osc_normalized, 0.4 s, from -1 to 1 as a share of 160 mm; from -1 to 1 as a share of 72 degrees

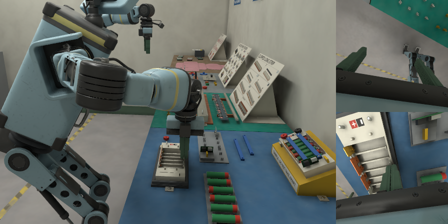R 405 -371 844, 0 -1 -100, 98 -22 0, 0. L 365 446 1071, 0 0 -100, 0 -100 0, 110. Base. Camera 220 -1155 1257, 16 93 -32, 99 -16 2

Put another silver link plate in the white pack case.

[0.000, 0.000, 0.000, 0.001, 0.004, -0.001, 0.75, 0.000, 0.000, 0.000, 0.000, 0.000, 0.000, -1.00, 0.000, 0.000, 0.000]
